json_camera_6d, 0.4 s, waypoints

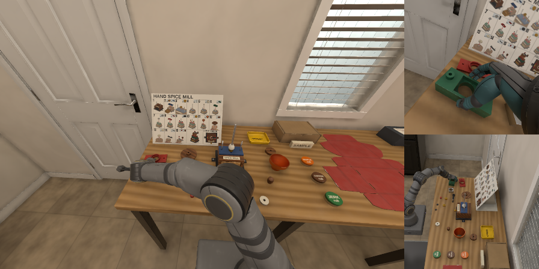R -268 174 650, -40 65 64, 21 -62 76, 59, tips 13 4 104, 20 76 105, 5 76 105. Base. Camera 571, 0 -78 -63
{"arm": {"position": [-0.268, 0.174, 0.650], "rotation": [-0.891, -0.441, -0.107, 0.214, -0.615, 0.759], "gripper": 0.059, "thumb": [0.013, 0.004, 0.104], "index": [0.020, 0.076, 0.105], "middle": [0.005, 0.076, 0.105]}, "base": [0.000, 0.000, 0.000]}

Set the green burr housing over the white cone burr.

{"arm": {"position": [-0.268, 0.177, 0.652], "rotation": [-0.892, -0.439, -0.107, 0.211, -0.614, 0.760], "gripper": 0.037, "thumb": [0.014, 0.020, 0.103], "index": [0.020, 0.067, 0.105], "middle": [0.005, 0.067, 0.105]}, "base": [0.000, 0.000, 0.000]}
